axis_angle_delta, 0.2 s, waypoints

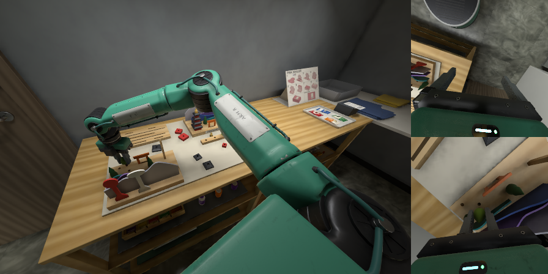R 656 18 105, 1 -1 -100, -63 -77 0, 26. L 432 365 255, 0 0 -100, 0 100 0, 110. Base. Head -34 39. Camera 126 -46 567, 64 -44 -63, -57 -82 0

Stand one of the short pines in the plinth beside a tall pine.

right position: -0.1 0.3 -2.6; rotation: 0.64 -0.76 0.06 0.2; gripper: 1.5
left position: -0.1 -0.1 0.0; rotation: 0.76 0.64 0.01 0.3
base: -0.1 0.0 0.0
